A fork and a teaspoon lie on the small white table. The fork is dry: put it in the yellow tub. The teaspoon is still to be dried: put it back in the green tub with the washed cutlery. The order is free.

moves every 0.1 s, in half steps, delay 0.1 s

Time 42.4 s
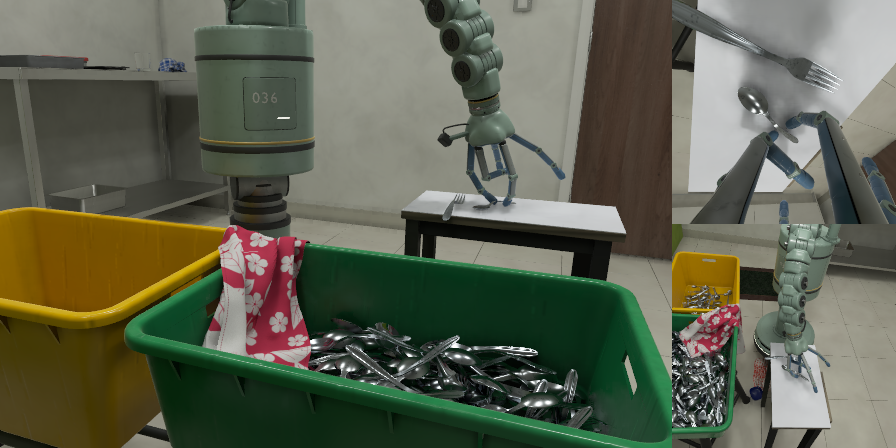C516 R589559519529594517576466556182t500550641i513496692m576604677r424604677l486496693e539442519

Ri494502499l506502499
hold
Ri495502499l504501499
Ri494502499l507502498
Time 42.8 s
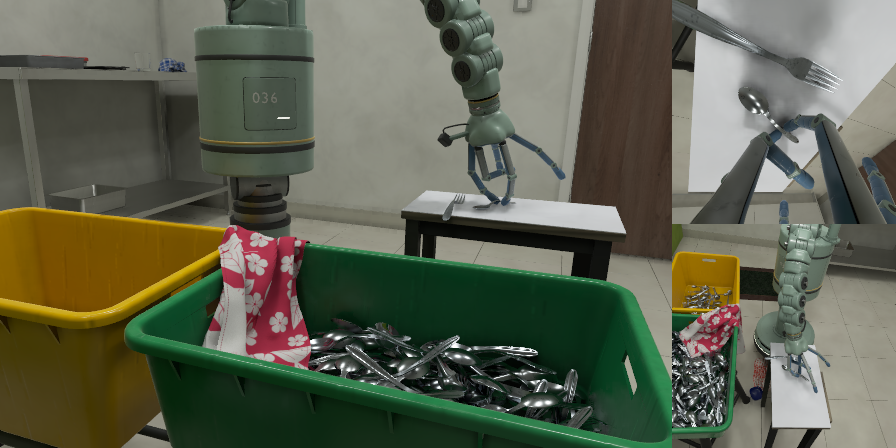C516 R589559519529594517576466556182t500550641i509497692m576604677r424604677l491497692e539442519

Ri493502498l508503497
Ri492503497l509503496
hold
hold
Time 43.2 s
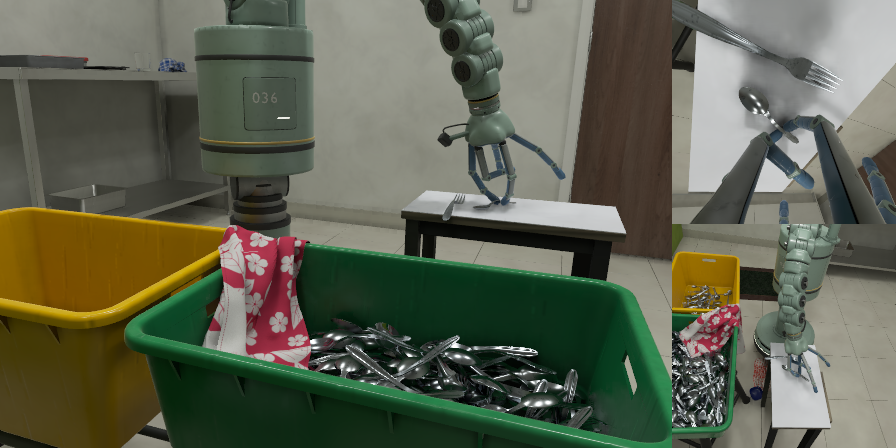C516 R589559519529594517576466556182t500550641i508497693m576604677r424604677l492498692e539442519

R500494500
R500486500
R500480500
R500478500
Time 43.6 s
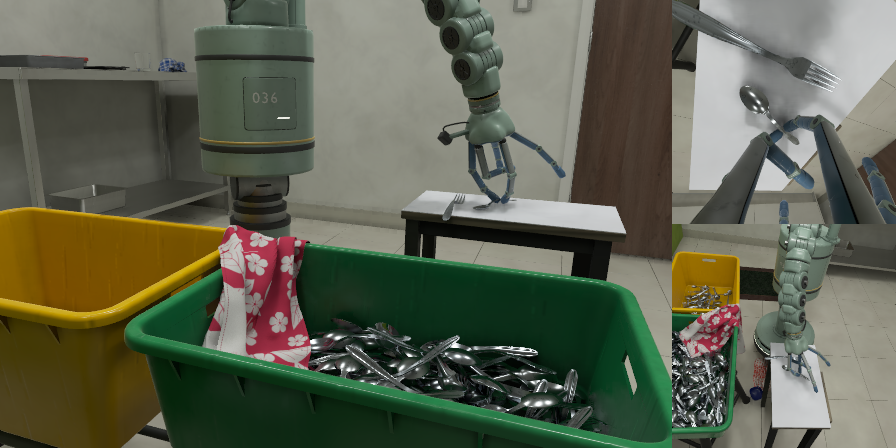C516 R589558519530594517576466556182t500550641i508497693m576604677r424604677l493498692e539441519

R497476500
R497478500502500501500
R499486502
hold
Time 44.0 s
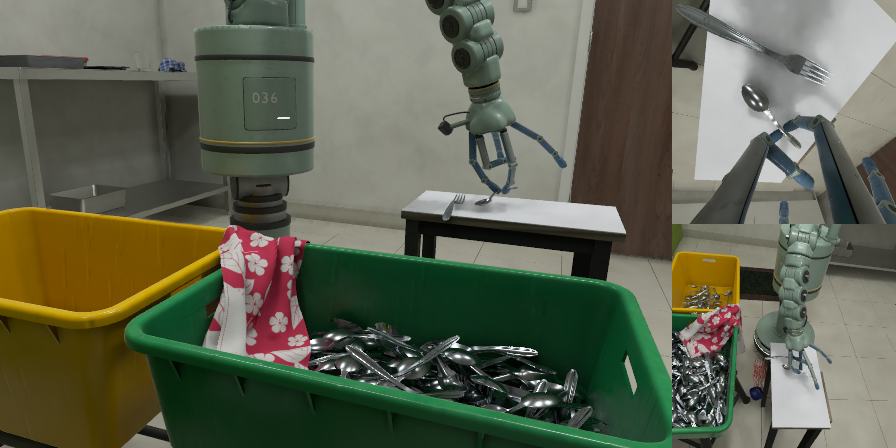C516 R589553518530594517576466556182t500550641i508497693m576604677r424604677l493498692e539436520

hold
hold
R486486482500502500500
R472472461499506502500
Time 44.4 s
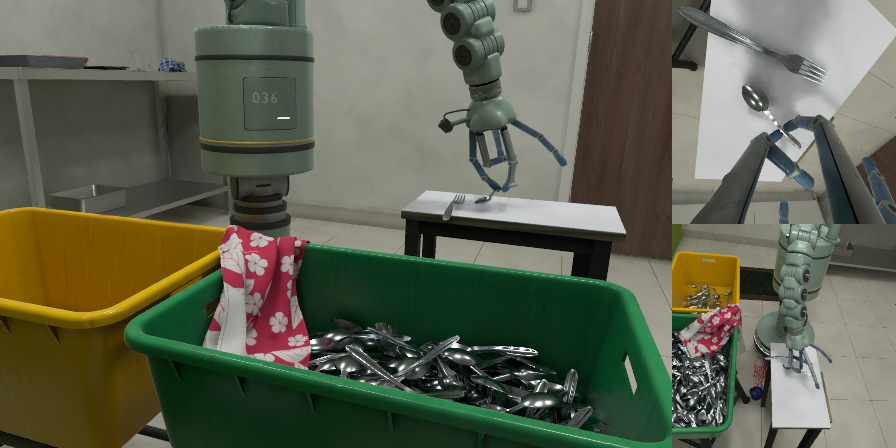C516 R589552519529594517576466556182t500550641i508497693m576604677r424604677l493498692e539436520

R454470435500516503500
R443480420499524504500
R434490411499530504500
R434496411498534506500
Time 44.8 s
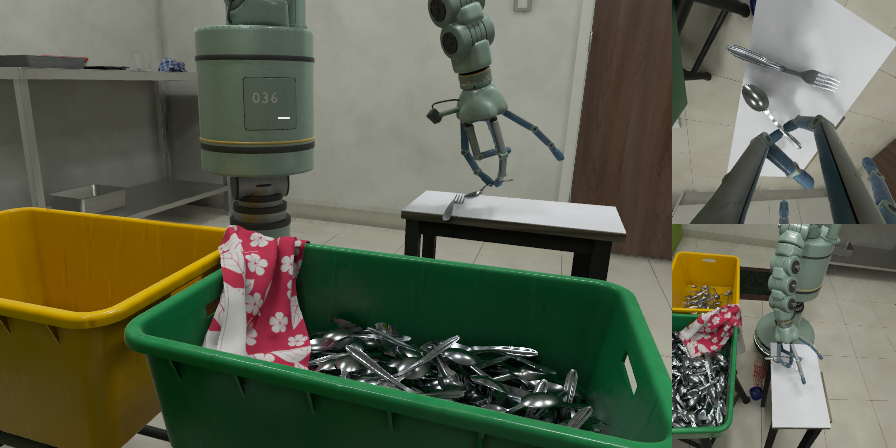C516 R580547506530594513582467548182t500550641i508497693m576604677r424604677l493498692e532429513

R433500410498536506500
R432500407498538503500
R433500410498538503500
R433500410498536503500
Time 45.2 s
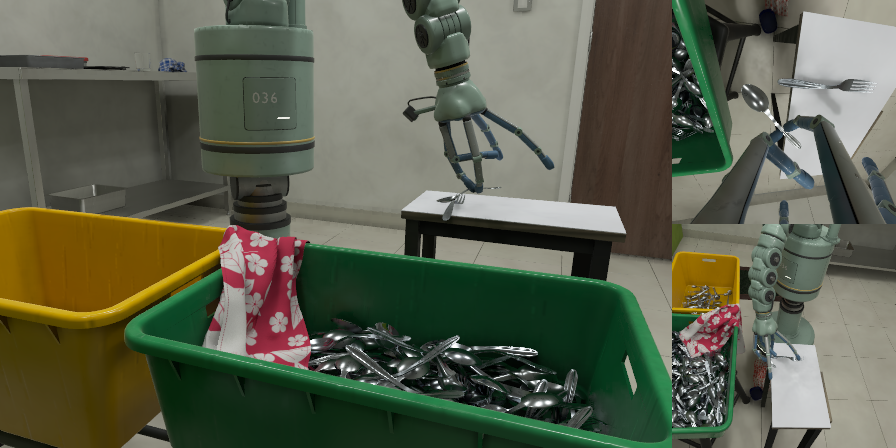C516 R566547486530595505592470525182t500550641i508497693m576604677r424604677l493498692e522428503

R433500410497536500500
R433500410497536500500
R432500411497536500500
R433500410497536498500
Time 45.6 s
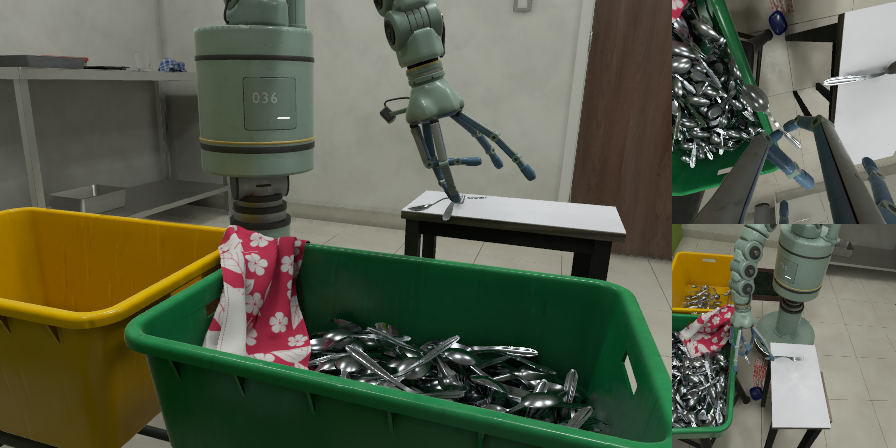C516 R552547467529595496596470500182t500550641i508497693m576604677r424604677l493498692e511429494

R433500410497538498500
R434502411497536498500
R436510412497534498500
R437524418496532495500
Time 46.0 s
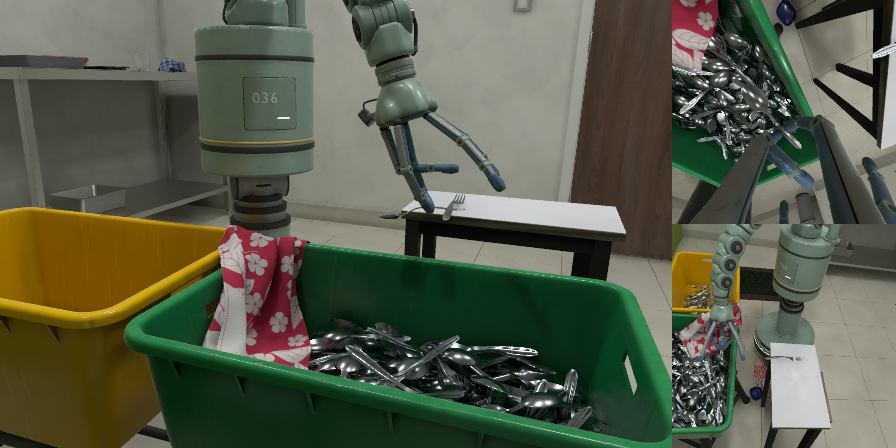C516 R537547447529595487592469475182t500550641i508497693m576604677r424604677l493498692e500431486

R452542431495522496500
R464558451497512498500
R480556470
R489542484
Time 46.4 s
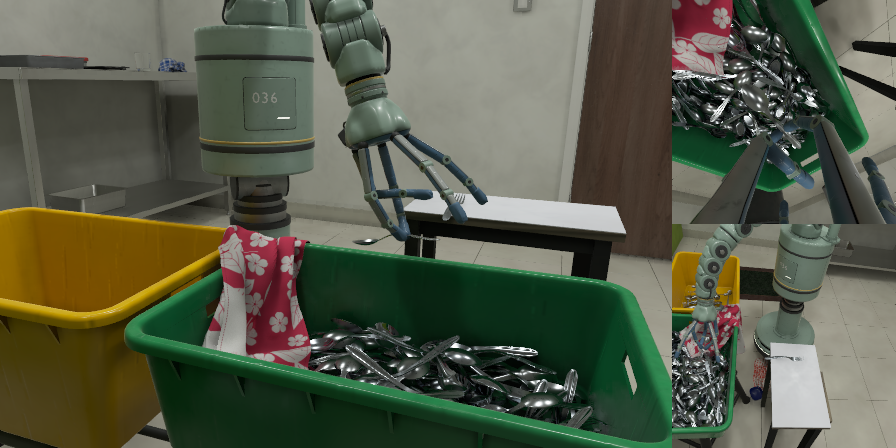C516 R526555432528594482586467461182t500550641i508497693m576604677r424604677l493498692e492443481

R498520493
hold
hold
hold
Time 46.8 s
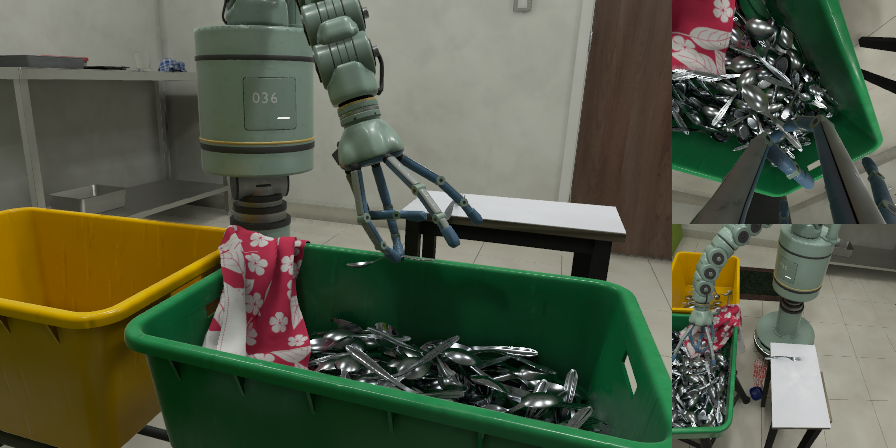C516 R525560430528594481585466461182t500550641i508497693m576604677r424604677l493498692e491449480

hold
hold
R503524500
R504546501
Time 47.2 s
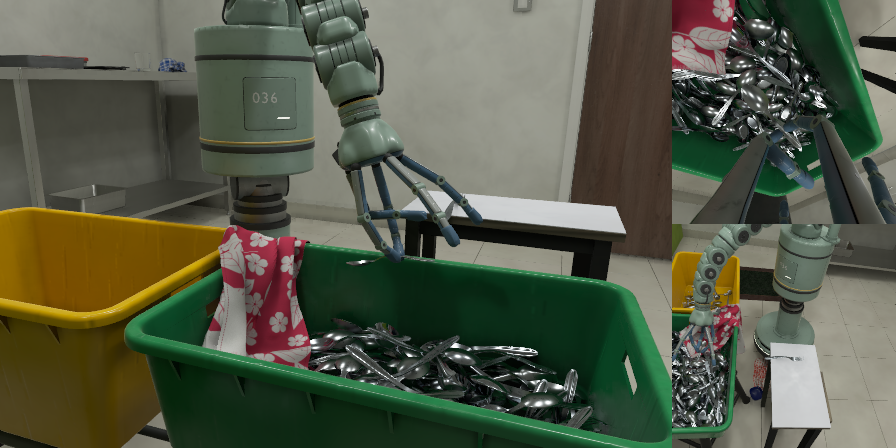C516 R525560430528594480585466461182t500550641i508497693m576604677r424604677l493498692e491449480

R505552504
R506536499
R503524502
hold
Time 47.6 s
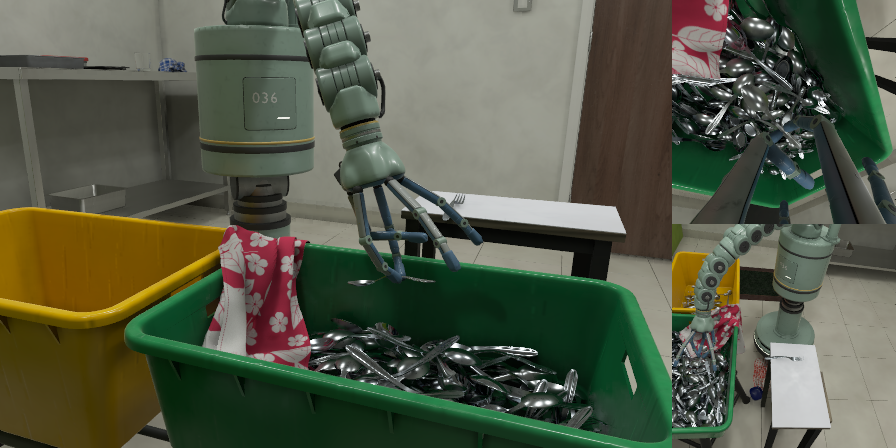C516 R525570430528594481586467461182t500550641i508497693m576604677r424604677l493498692e492459481

hold
hold
R500500500500498500500
R500508500e495508496
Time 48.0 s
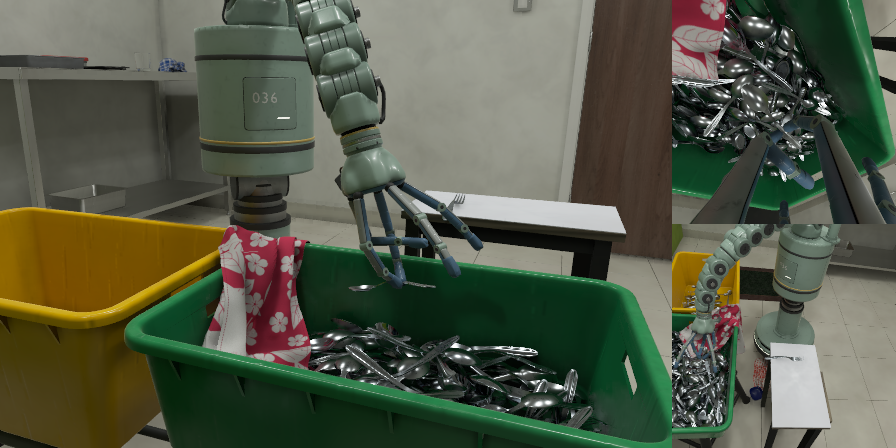C516 R526571430528594480586466461182t500550641i508497693m576604677r424604677l493498692e492460481

R498524499e497524498
R498540499e498540499
R500550500e500552500
R500556497e499558502
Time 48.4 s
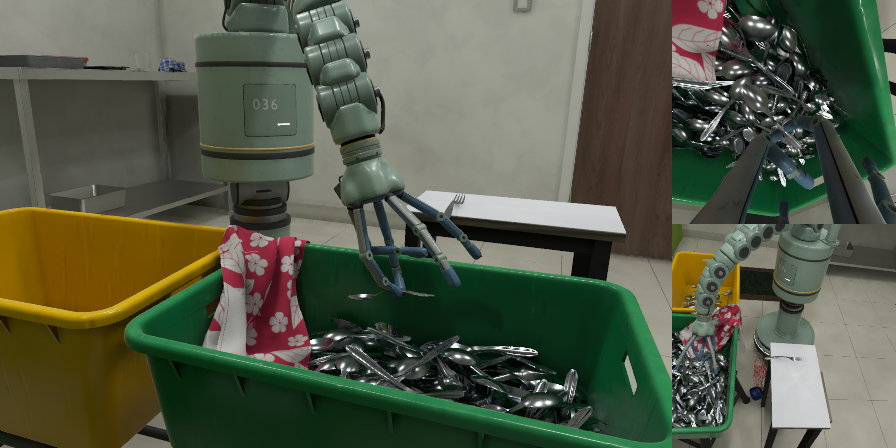C516 R526576430528594481586466462182t500550641i508497693m576604677r424604677l493498692e491465481

R501552498e500554500
R500548500e500546500
R499540502e498538499
R500528500e500524497
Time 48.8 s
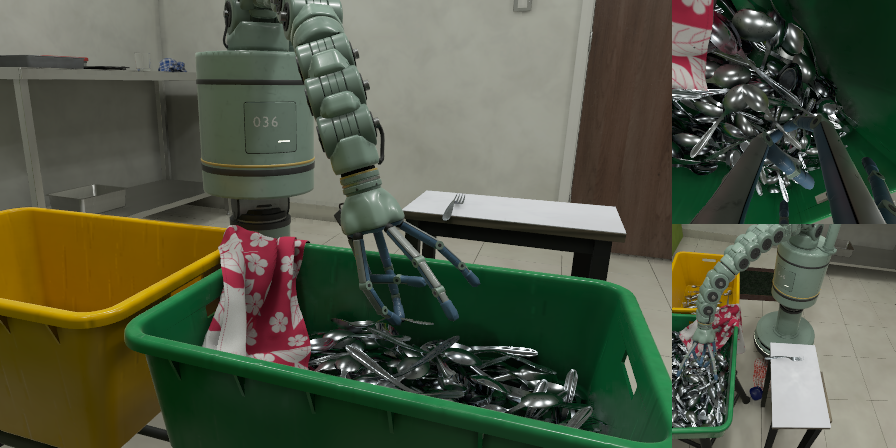C516 R526587430528594481586466462182t500550641i508497693m576604677r424604677l493498692e491476481

hold
hold
hold
hold
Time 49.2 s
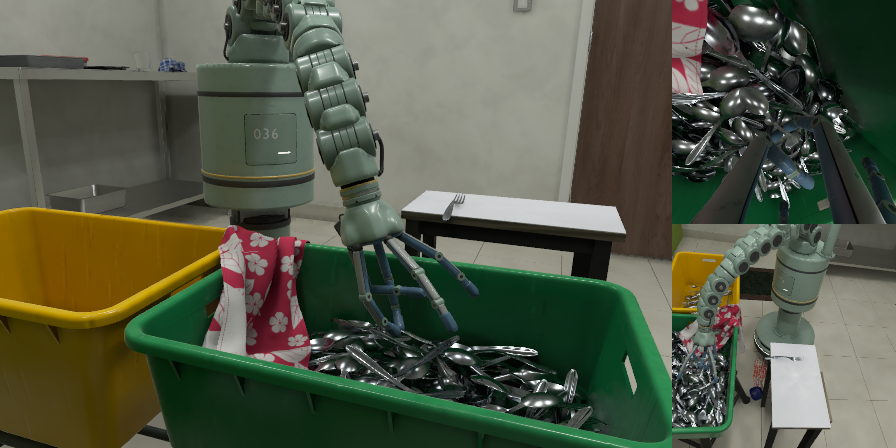C516 R526590430529594480586466462182t500550641i508497693m576604677r424604677l493498692e491479480

hold
hold
R500502500
R500506500
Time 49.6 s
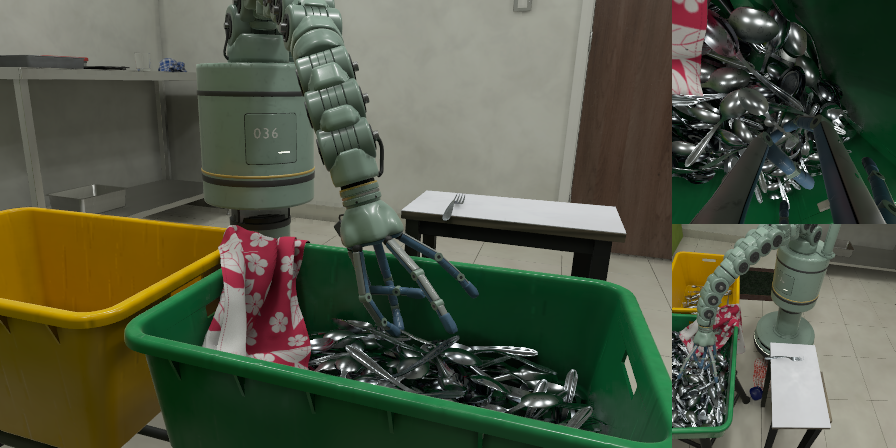C516 R526590430528594481586466462182t500550641i508497693m576604677r424604677l493498692e491479481

R498510499
R498510499
R498510499
R500510500
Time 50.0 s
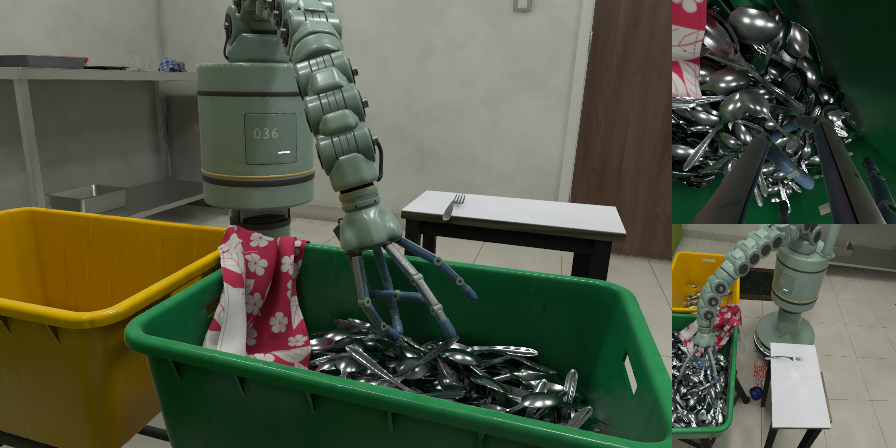C516 R526592430528594481586466462182t500550641i508497693m576604677r424604677l493498692e491481481

R500510500
R500508500499500502500
hold
R499502502
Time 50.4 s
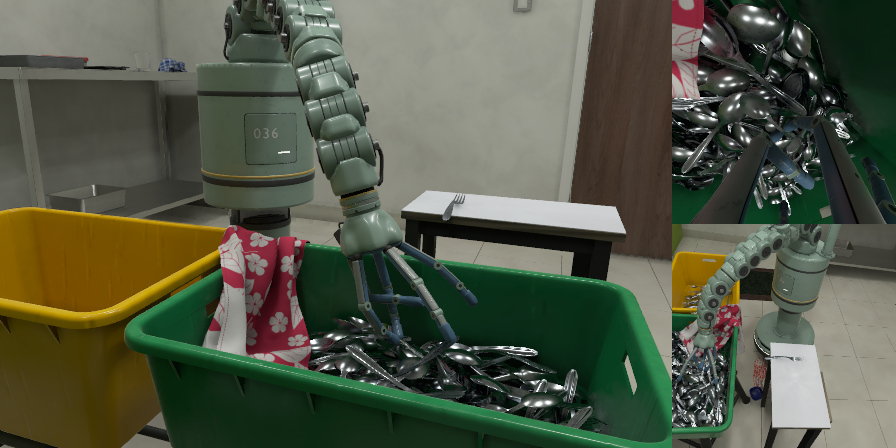C516 R526594430528594480586466462182t500550641i508497693m576604677r424604677l493498692e491483481

hold
hold
hold
hold
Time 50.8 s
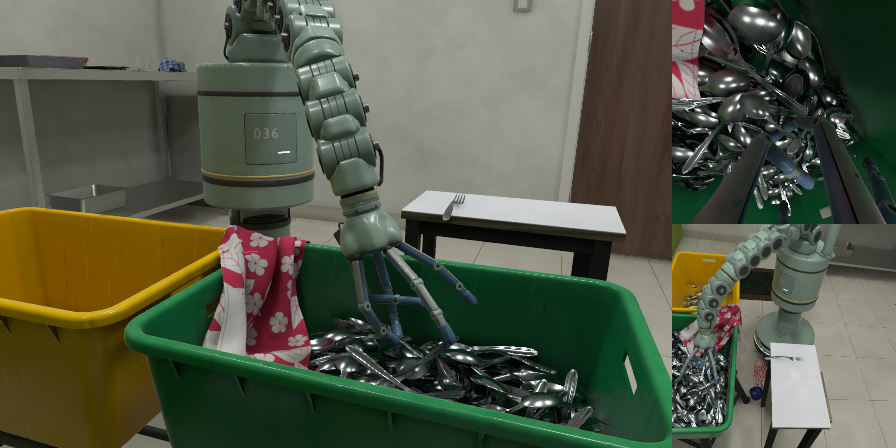C516 R525594430528594480586466462182t500550641i508497693m576604677r424604677l493498692e491483481

Ri504499499l496499499
hold
Rl496499499
Ri505498500l495498500
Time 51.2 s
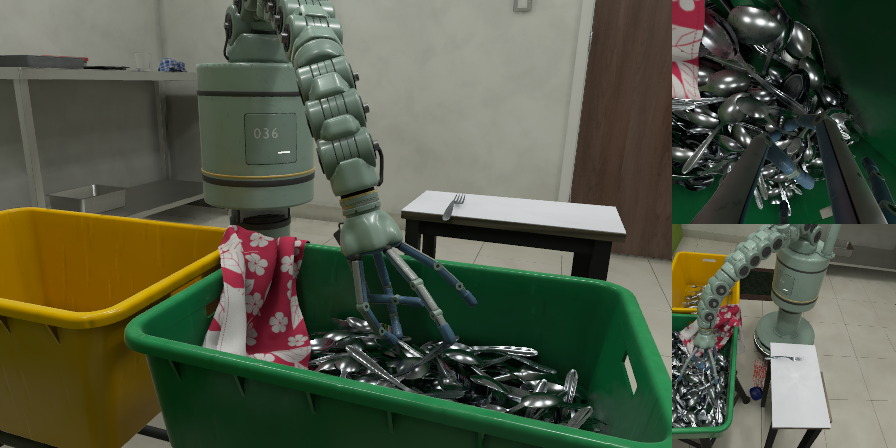C516 R525594430528594480586467462182t500550641i511496692m576604677r424604677l490497691e491483481

Ri505498500l494498501
hold
hold
hold
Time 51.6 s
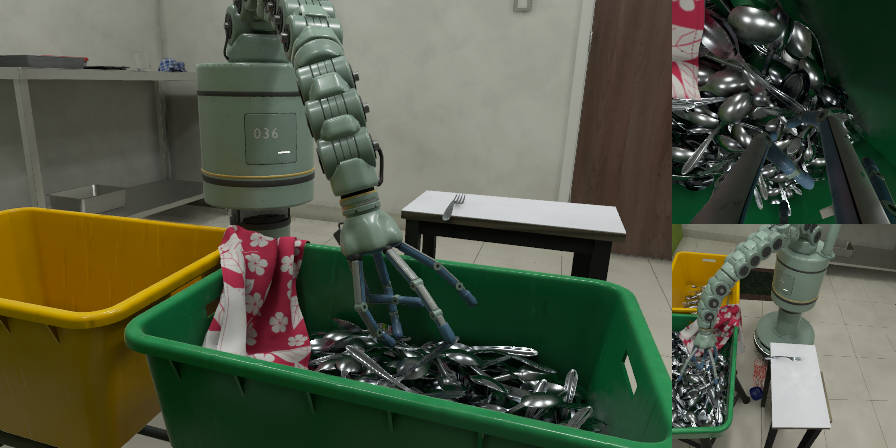C516 R525594430528594480586466462182t500550641i517495692m576604677r424604677l484495692e491483481

hold
R500474500l499500500
R500446500
R501414498
R500398503
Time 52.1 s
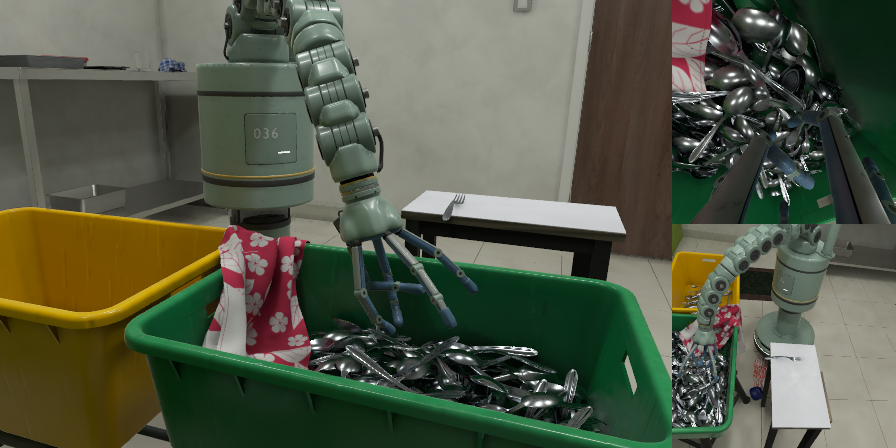C516 R525586430528594480586466462182t500550641i517495692m576604677r424604677l483494692e491477481

R500386503
R497386510
R494390521
R496394529503496502500
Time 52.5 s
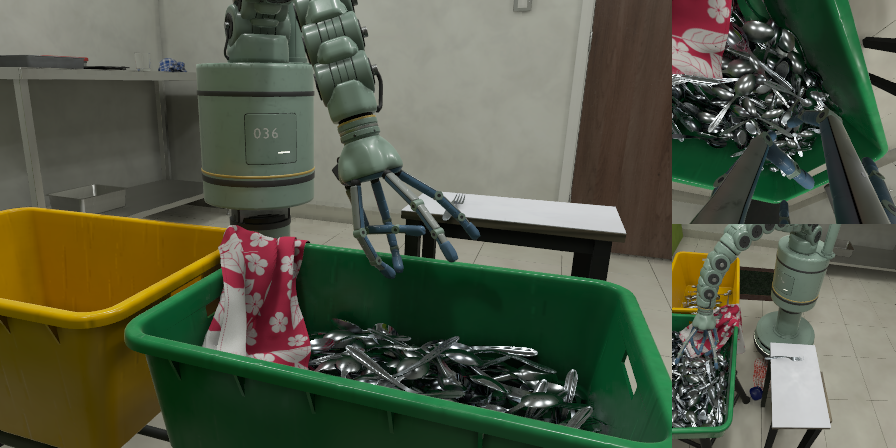C516 R525563432528594479586465462182t500550641i517495692m576604677r424604677l483494692e491454481

R506418545504484505500
R516442559504472508500
R524468561503464510500
R528486563504462511500e533476522
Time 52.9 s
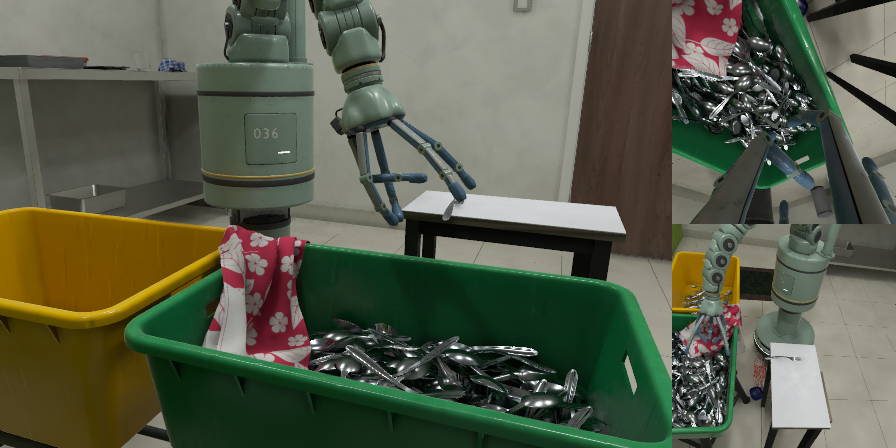C516 R526548442528595483591469474182t500550641i517495692m576604677r424604677l483494692e490435487

R532494561504462508500e535484524
R530492560502462507500e535486524
R530494560504460505500e537488528
R530496563504460505500e538490526
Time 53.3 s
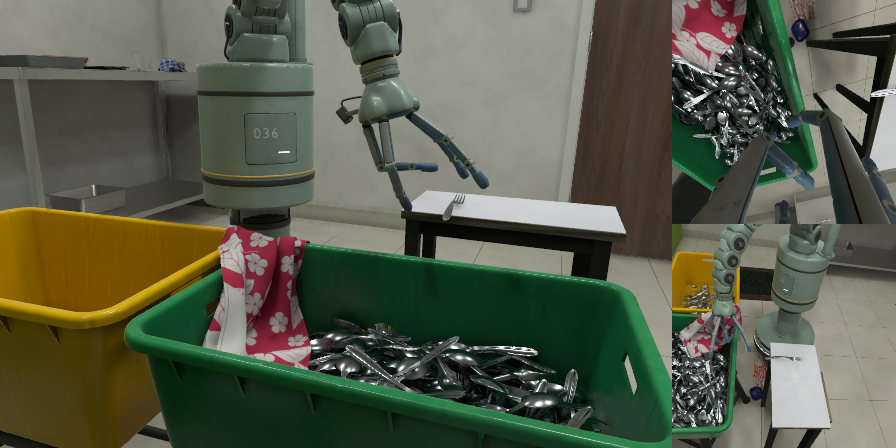C516 R532547456525596491597475500182t500550641i517495692m576604677r424604677l483494692e496430491

R530496563504462505500e538490526
R529498564505462504500
R530496563506462502500
R530494560503462502500
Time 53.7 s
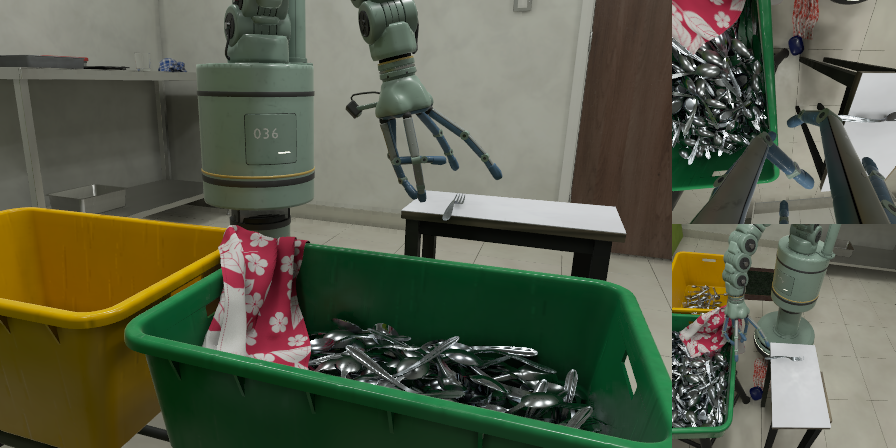C516 R539546470523597500594478527182t500550641i517495692m576604677r424604677l483494692e502428496

R533494560503462502500
R533494560504462501500
R532496561506462499500
R529494562504462498500
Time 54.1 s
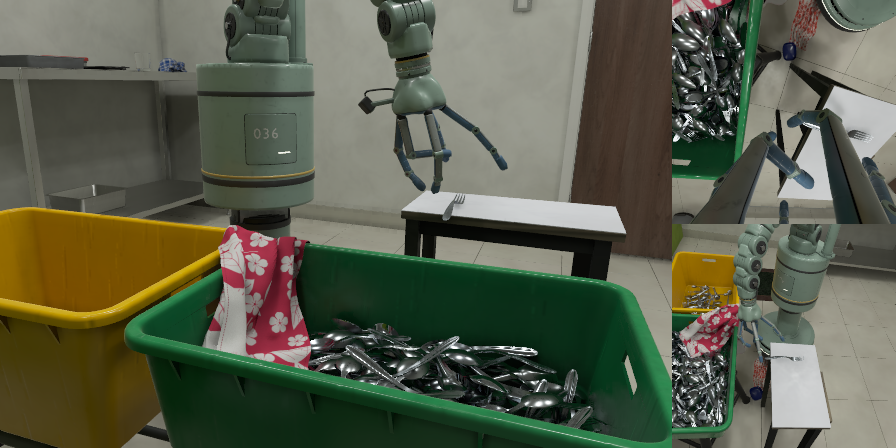C516 R545545483520598508583478551182t500550641i517495692m576604677r424604677l483494692e509426501

R530494560504462498500
R532494561504462498500
R532496561505462496500
R530496560505462496500
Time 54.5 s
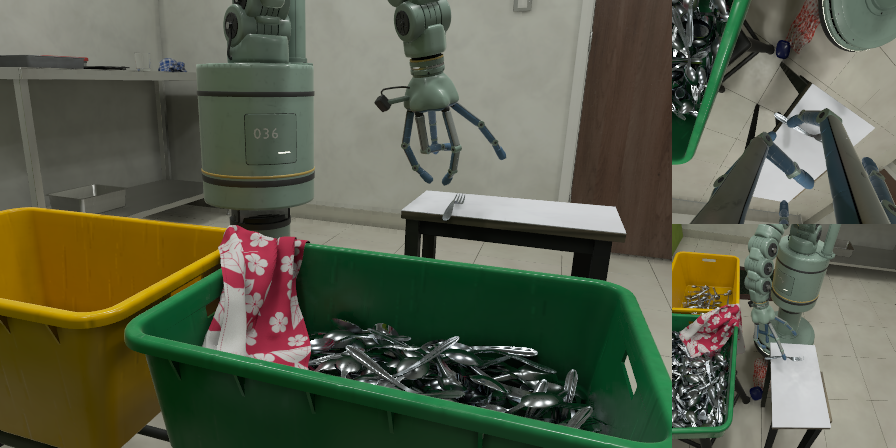C516 R552544497518597516565476572182t500550641i517495692m576604677r424604677l483494692e515425506

R530498560505462496500
R532502561506464495500
R531520546506470495500
R530538530504478495500
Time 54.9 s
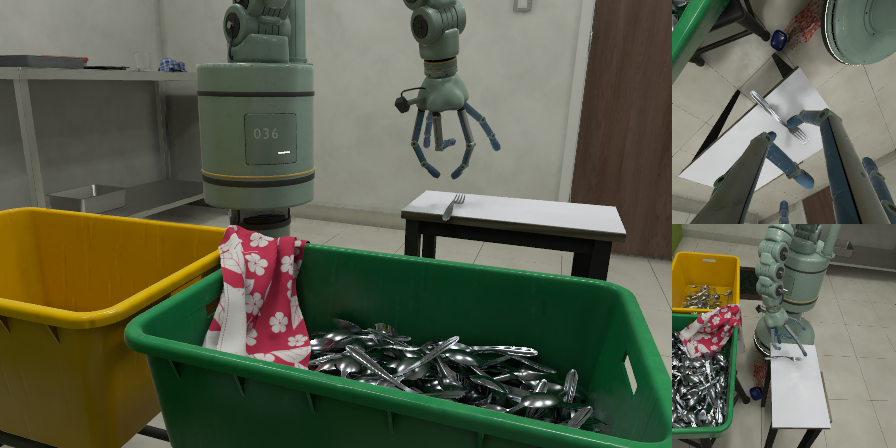C516 R558544510516596524543471586182t500550641i517495692m576604677r424604677l483494692e521426511

R522546514502486497500e495572516
R512540504e483566510
R504538515
hold
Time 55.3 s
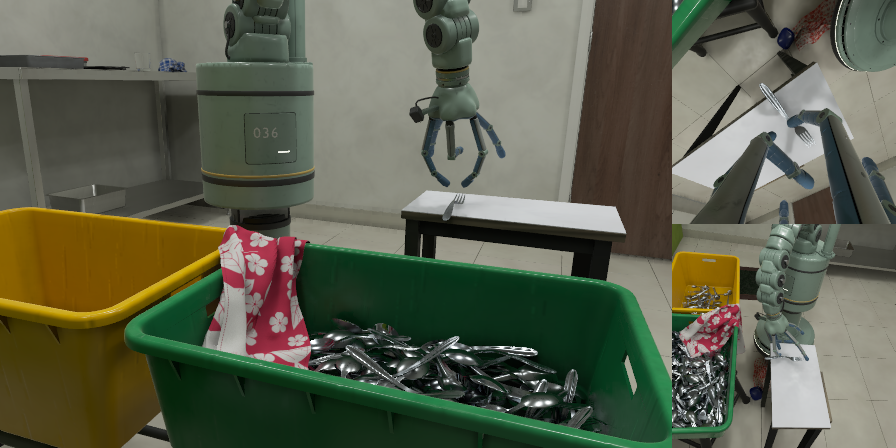C516 R562548507514596523537473589182t500550641i517495692m576604677r424604677l483494692e525432511

hold
R497512518
hold
R498500499
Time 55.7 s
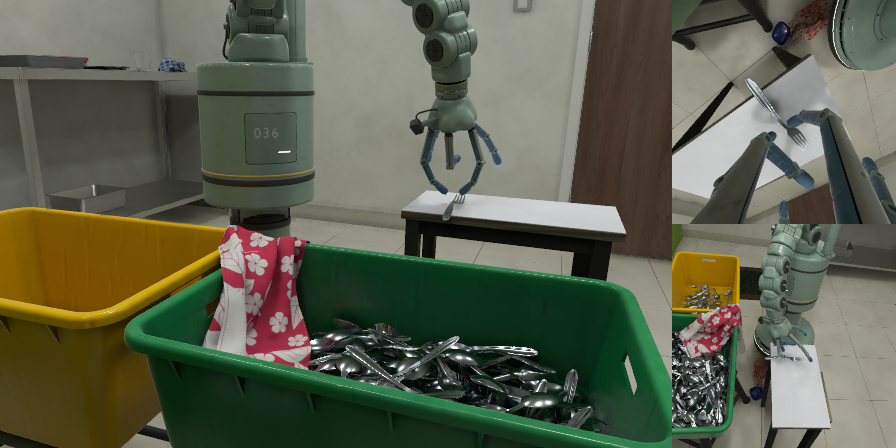C516 R562552513515595526535470589182t500550641i517495692m576604677r424604677l483494692e523439513

R500500500
R500506500
R500514500
R500520500
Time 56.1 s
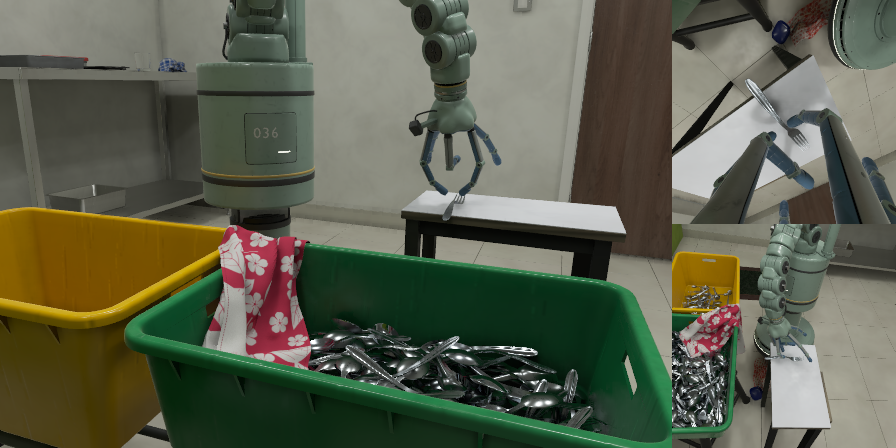C516 R562553513515595527535470589182t500550641i517495692m576604677r424604677l483494692e523439513

R500522500
R501520498
R501516498
R501512498
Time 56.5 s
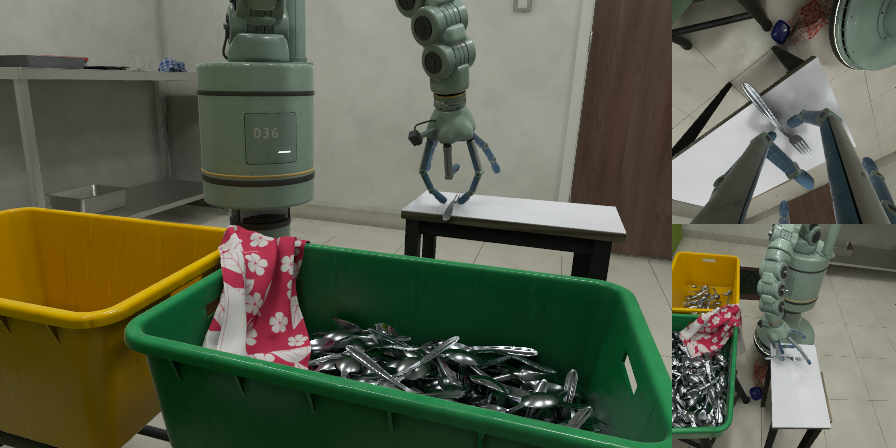C516 R562558513515595527535469589182t500550641i517495692m576604677r424604677l483494692e523443511

hold
hold
hold
Ri496501501l504501501
hold
